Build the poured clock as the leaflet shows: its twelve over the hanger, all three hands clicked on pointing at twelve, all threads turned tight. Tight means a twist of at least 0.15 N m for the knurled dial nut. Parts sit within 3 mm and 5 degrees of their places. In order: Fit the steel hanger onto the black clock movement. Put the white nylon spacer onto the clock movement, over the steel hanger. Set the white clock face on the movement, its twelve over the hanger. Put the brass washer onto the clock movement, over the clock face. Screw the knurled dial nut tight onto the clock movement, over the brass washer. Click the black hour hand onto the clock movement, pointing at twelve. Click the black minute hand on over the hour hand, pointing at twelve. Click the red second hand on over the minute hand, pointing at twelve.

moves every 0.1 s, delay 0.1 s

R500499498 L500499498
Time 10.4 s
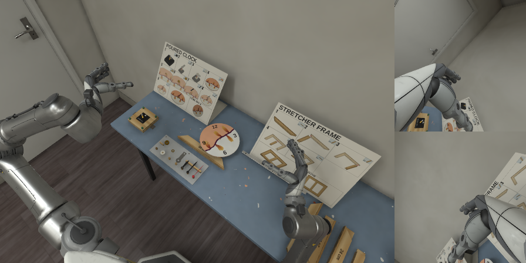C555 R570671345442483580582490557104t509490633i525612635m507613635r489613631e569755244 L432629398561518577578501438104t509510633i525388635m506387635r489387631e343652338

R500498499 L500498498
R500494499e500495500 L500494498e502496503
R500490499e499490500 L500489498e501491502
R500484498e499485500 L500484498e501485502
R500480498e500481500 L500480498e502482502
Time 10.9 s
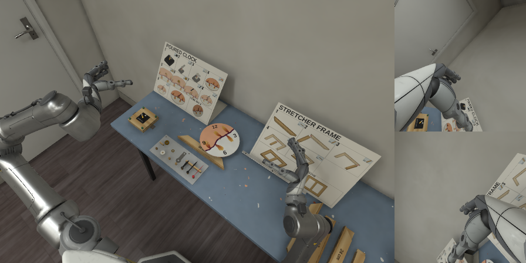C555 R570668345442483580582490557104t509490633i525612635m507613635r489613631e569753244 L432626398561518577578501438104t509510633i525388635m506387635r489387631e343650338

R500475498e501477501 L500475499e503480504
R500472498e502475503 L500471499e504480505
R500473498e502475503 L500472498e504480505
R500476499e501477501 L500476498e502480503
R500477499e500478500 L500478498e501479502
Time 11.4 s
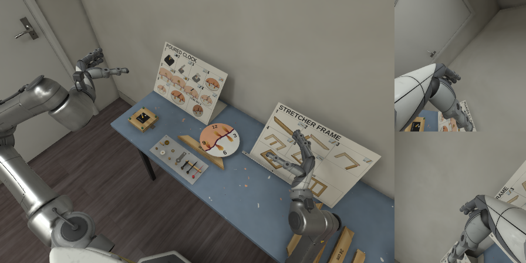C555 R570655345442483580582490557104t509490633i525612635m507613635r489613631e570741245 L432613398561518577578501438104t509510633i525388635m506387635r489387631e344640339

R500477498e500478500 L500477498e501479502
R500479498e499479500 L500478498e501479502
R500478498e499479500 L500477498e501479502
R500477498e500477501 L500476498e502479503
R500477498e500478500 L500477498e502479502
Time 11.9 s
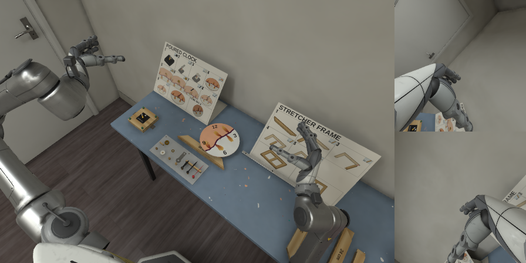C555 R570644345442483580582490557104t509490633i525612635m507613635r489613631e570730244 L432602398561518577578501438104t509510633i525388635m506387635r489387631e343628339

R501477499e500478501 L500477498e502480503
R500478499e500479500 L500478498e501480502
R500478498e500478500 L500478498e502480503
R500477498e500478500 L500477498e502479502
R500476498e500478501 L500476498e502479503
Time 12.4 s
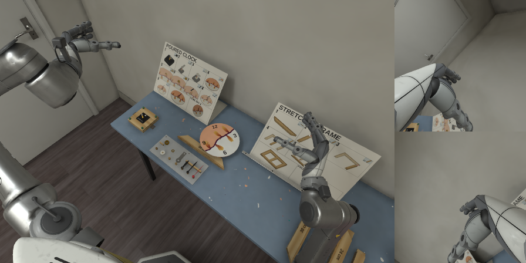C555 R570633345442483580582490557104t509490633i525612635m507613635r489613631e570719244 L432591398561518577578501438104t509510633i525388635m506387635r489387631e343617339

R500477498e500478501 L500477498e502480502
R500479498e499479500 L500479498e501480502
R500478498e499479500 L500478498e501480502
R500478498e499479500 L500478498e501479502
R500477498e500478501 L500476498e502479503
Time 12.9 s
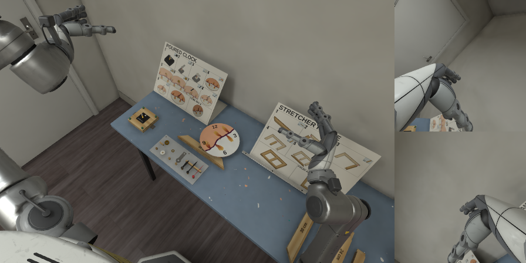C555 R570621345442483580582490557104t509490633i525612635m507613635r489613631e570708244 L432580398561518577578501438104t509510633i525388635m506387635r489387631e343606339

R500478499e500478500 L500477498e502480503
R500479499e499479500 L500479498e501479502
R501483498e498481498 L500483498e499479500
R500487498e497485498 L500486498e499483500
R500492498e499492499 L500492498e501491501
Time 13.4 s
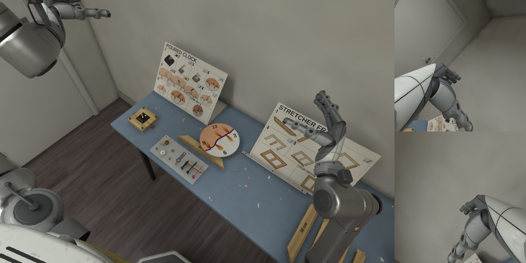C555 R570611345442483580582490557104t509490633i525612635m507613635r489613631e569695244 L432569398561518577578501438104t509510633i525388635m506387635r489387631e343592338

hold
hold
hold
hold
L500498497
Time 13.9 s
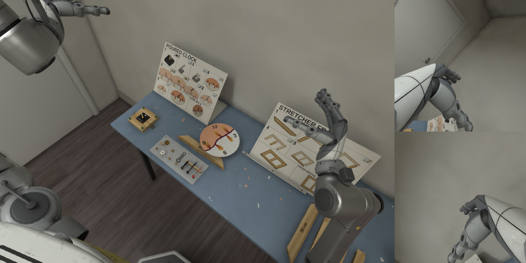C555 R570610345442483580582490557104t509490633i525612635m507613635r489613631e569695244 L432569398561518577578501438104t509510633i525388635m506387635r489387631e343592338

B502502501
B508510504
B516522508
B524534511
B531544514
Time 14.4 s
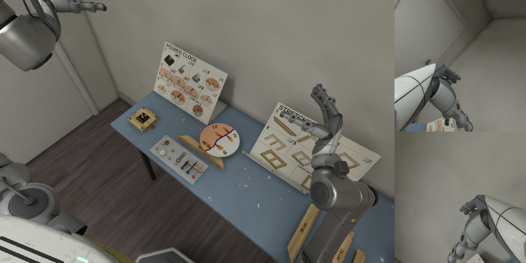C555 R567610352441482579581490558104t509490633i525612635m507613635r489613631e567695250 L428567402559518578579502439104t509510633i525388635m506387635r489387631e340592342

B535549516
B535549517
B532546516
B527539514
B521529510
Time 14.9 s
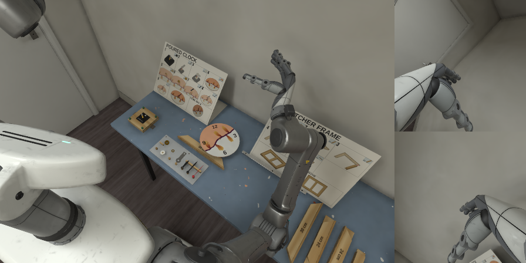C555 R547610389437483576577490563104t509490633i525612635m507613635r489613631e555695283 L405569431555518581583501444104t509510633i525388635m506387635r489387631e323592362

B512516506
hold
hold
hold
hold
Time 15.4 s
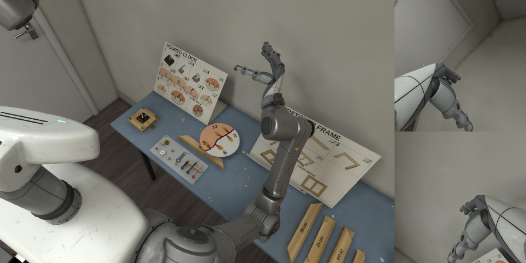C555 R543610394436482575576490564104t509490633i525612635m507613635r489613631e550695294 L401568435554518582583502445104t509510633i525388635m506387635r489387631e317592369

hold
hold
hold
hold
hold
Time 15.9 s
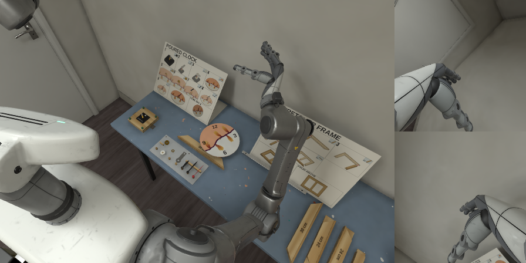C555 R542610396436483575576490564104t509490633i525612635m507613635r489613631e550695294 L400569437554518582583501445104t509510633i525388635m506387635r489387631e317592369

hold
hold
Li499500500m500507500r500502500
Li496500500m499528494r499521500
Li493500500m499554474r499555485
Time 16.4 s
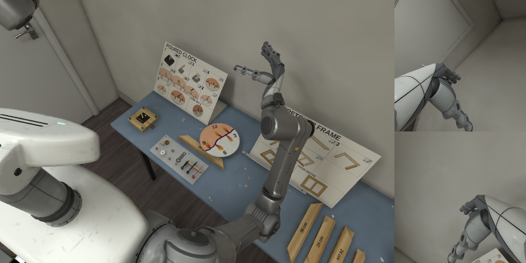C555 R542610395436483575576490564104t509490633i525612635m507613635r489613631e550695294 L400569436554518582583501445104t509510633i524387635m506392635r489389631e317592369

Li493500500m500554451r500562458
Lm501532458r501543444
Lm501510477r502515458
Lm501502492
Lm500501494r501500494
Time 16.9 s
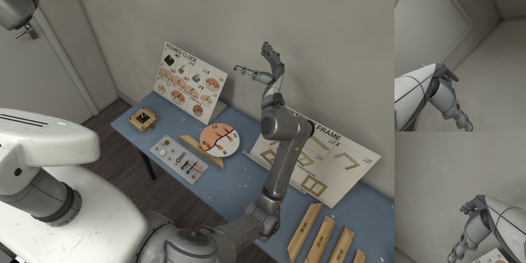C555 R542610395436483575576490564104t509490633i525612635m507613635r489613631e550695294 L400569436554518582584501445074t509510633i517388634m506452585r489457574e317592369

hold
hold
L502501498499501500500
L506506498497503499500
L511513499495505498500
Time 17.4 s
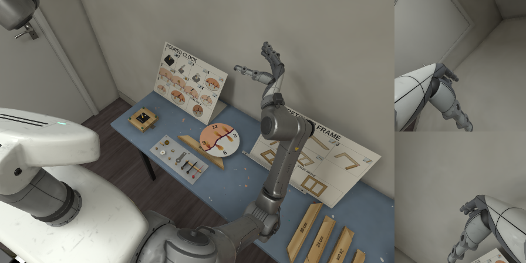C555 R542610395436483575576490564104t509490633i525612635m507613635r489613631e550695294 L401569436555519582583501444073t509510633i517388634m506453580r490457571e317592369

L517520499492507498500
L523525497489509497500
L527530495486511495500
L531536492483513493500e505507510
L535540488480515491500e505508510
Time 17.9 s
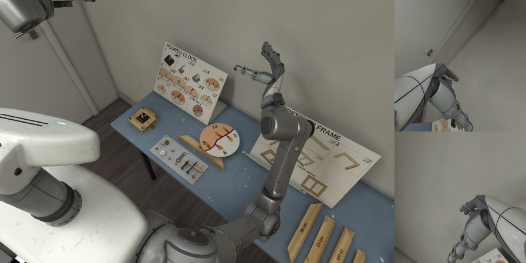C555 R542610396436483575576490564104t509490633i525612635m507613635r489613631e550695294 L412583435568529568573484434074t509510633i517388634m506453580r490457571e319595373

L538541481477516489500e506511512
L541542476474516488500e508513515
L543541471470517485500e508516515
L543537465466516483500e508518516
L542532461463515480500e510521516
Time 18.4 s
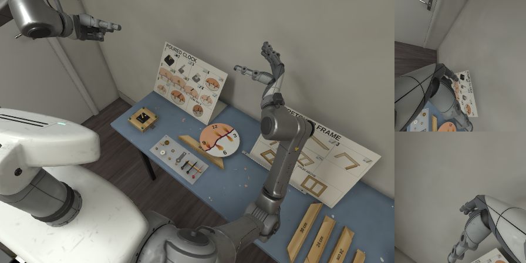C555 R542610395436483575576490564104t509490633i525612635m507613635r489613631e550695294 L434605423589534532546440435074t509510633i517388634m506453580r490457571e322600379

L540523458460513478500e509522515
L538515459456510477500e510525516
L535505463452507476500e511528516
L532496472449504475500e511531515
L528489484446500475500e511535514
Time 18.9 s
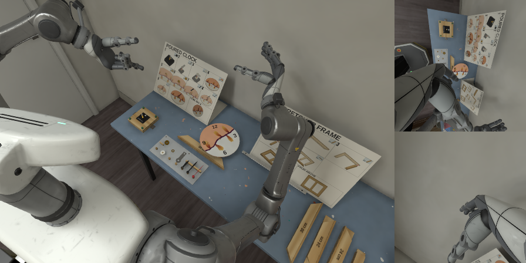C555 R542610395436483575576490564104t509490633i525612635m507613635r489613631e550695294 L454612402600505500505400496074t509510633i517388634m506453580r490457571e326611387

Re500499500 L524486498443497476500e511536513
Re500501500 L521488514440493478500e511537511
L517494530438490481500e512539509
L514505545436487484500e512542507
L512522557434484487500e511543504
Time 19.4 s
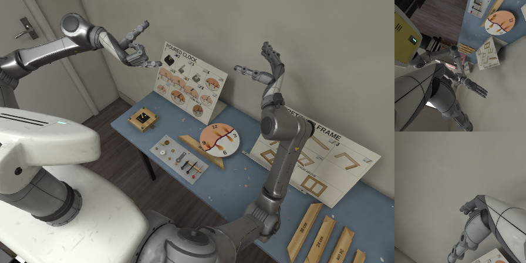C555 R542610395436483575576490564104t509490633i525612635m507613635r489613631e550695294 L465606409595479524468451581074t509510633i517388634m506453580r490457571e331627392

L509542563433482491500e512545502
L507562564433481495500e510543499
L504583559432481498500e511544497
L502603548432482502500e510544494
L500618531432483505500e511544492
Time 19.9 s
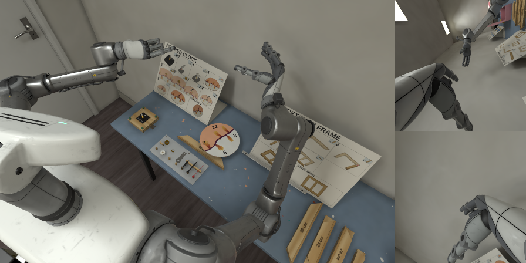C555 R542610395436483575576490564104t509490633i525612635m507613635r489613631e550695294 L469638442580524555442554561074t509510633i517388634m506453580r490457571e336646393

L499627512433484508500e510541490
L498631491435486510500e510540488
L500627472440489514500e514538490
L507612459450494519500e522535495
L517584456466503524500e532526504
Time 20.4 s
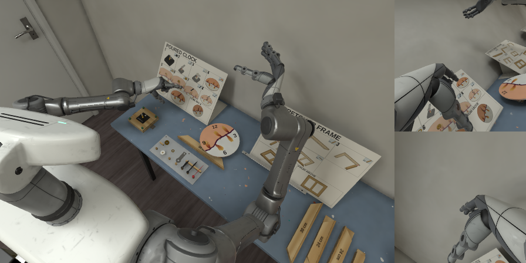C555 R542610395436483575576490564104t509490633i525612635m507613635r489613631e550695294 L468705439561579508426560470074t509510633i517388634m506453580r490457571e341666388

L525551461483512525500e541516512
L528525465495520522500e545506518
L526510467500525519500e546501519
L522502467501527516500e545497519
L519496466501528513500e543495517
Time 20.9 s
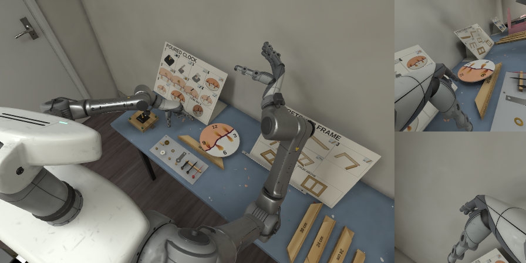C555 R543610395436483575576490564104t509490633i525612635m507613635r489613631e550695294 L479727419524594478403522486074t509510633i517388634m506453580r490457571e360674393

L515492467501528511500e541493515
L511489469500527509500e539493512
L508488473500525507500e535492510
L505487476499523505500e532493508
L504487479499520504500e528493506
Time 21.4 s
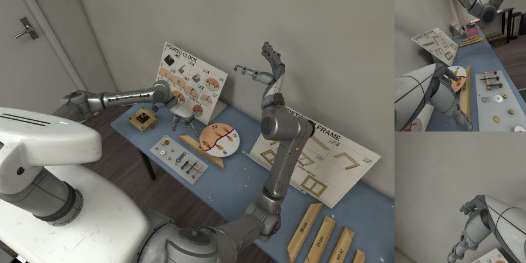C555 R543610395436483575576490564104t509490633i525612635m507613635r489613631e550695294 L484723402497596473406506532074t509510633i517388634m506453580r490457571e378671399

L502488483499517503500e524494505
L501490486499514502500
L500493490499511502500
L500494494500507501500
hold
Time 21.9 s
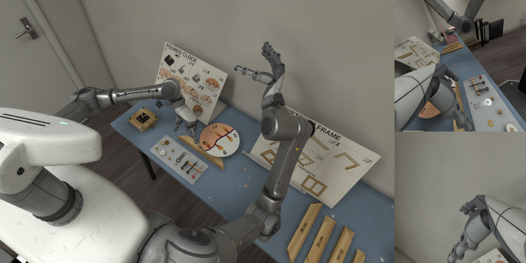C555 R543610395436483575576490564104t509490633i525612635m507613635r489613631e550695294 L485718395486596474417503556074t509510633i517388634m506453580r490457571e388669401

L499498498500501500500
L499499499
hold
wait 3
L498499499
hold
